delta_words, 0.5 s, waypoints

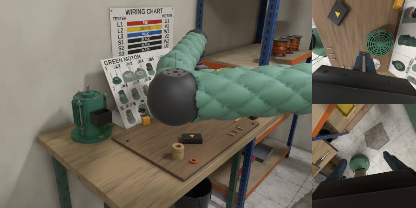R 900 163 1299, 0 100 0, 96 0 29, 110. L 150 351 973, 0 100 0, -51 0 86, 9. Base. Camera 1296, 0 38 93, 100 0 0

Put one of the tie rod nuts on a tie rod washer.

R right 0 L left 200 up 37 near 32 ccw 9 close 9 B500500500
